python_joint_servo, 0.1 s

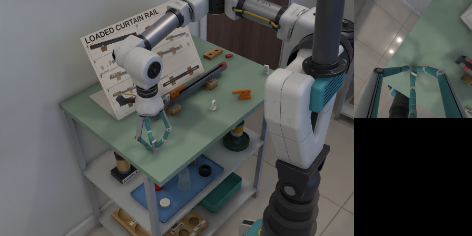R joints 104 5 -101 94 -84 79 -5, 422 147 30, 0 0 -100, 5 -100 0, 11, tips 0 -18 199, 8 4 200, -8 4 200. Torso joints 256. Camera -194 716 864, 50 -56 -66, -77 -64 -4
arm.servo_j([1.821, 0.084, -1.763, 1.645, -1.460, 1.382, -0.082])
arm.gripper.move(0.011)
arm.move_thumb(0.000, -0.018, 0.199)
arm.move_index(0.008, 0.004, 0.200)
arm.move_middle(-0.008, 0.004, 0.200)
torso.move(0.256)

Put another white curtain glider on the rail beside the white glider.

arm.servo_j([1.836, 0.104, -1.749, 1.633, -1.442, 1.400, -0.106])
arm.gripper.move(0.000)
arm.move_thumb(0.000, -0.018, 0.200)
arm.move_index(0.001, 0.003, 0.197)
arm.move_middle(-0.002, 0.003, 0.198)
